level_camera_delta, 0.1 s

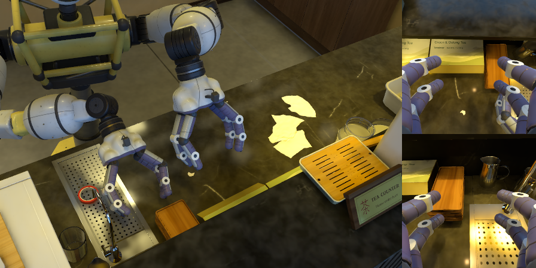R -86 1187 778, 47 48 -74, -85 0 -53, 119, tips 29 -72 234, 29 73 235, -29 73 234, -29 -73 235. L 119 1015 849, 33 79 -52, -85 0 -53, 119, tips 29 73 234, 29 -72 235, -29 -73 235, -29 73 235. Camera 2255, 6 74 67, 100 -8 0

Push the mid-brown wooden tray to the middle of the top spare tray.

R484475524501500501499t500500500i500500500m500500500r500499500 L500500500500500500501t500500500i500500500m500500500r500500500
